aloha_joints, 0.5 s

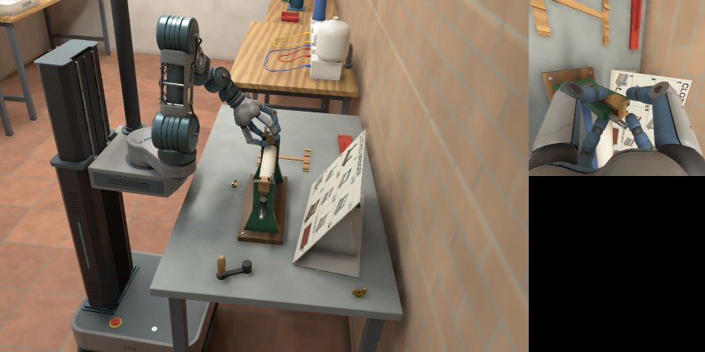R joints 39 -128 5 138 49 22 105, 434 149 964, 70 4 -71, 55 -67 50, 51, tips 0 -35 157, 34 0 157, 0 35 157, -32 0 156. Torso joints 569. Base. Camera 571 -1192 1693, -9 83 -55, 99 15 5
[0.679, -2.227, 0.093, 2.414, 0.857, 0.384, 1.826, 0.32, 0.000, -0.035, 0.157, 0.034, 0.000, 0.157, 0.000, 0.035, 0.157, -0.032, 0.000, 0.156, 0.569, 0.000, 0.000, 0.000]

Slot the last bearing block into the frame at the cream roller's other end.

[0.679, -2.246, 0.057, 2.407, 0.878, 0.422, 1.803, 0.34, 0.000, -0.037, 0.157, 0.036, 0.000, 0.157, 0.000, 0.036, 0.157, -0.039, 0.000, 0.157, 0.569, 0.000, 0.000, 0.000]
